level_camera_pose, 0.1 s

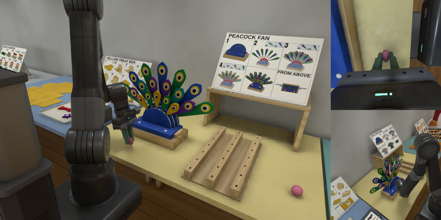R -146 518 844, 20 97 -12, -50 0 -87, 20. Base. Camera 557, 1 40 92, 100 -3 0
R464629461520597488450500413020 B500500500

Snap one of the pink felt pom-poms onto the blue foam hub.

R465623464520598492469499405010
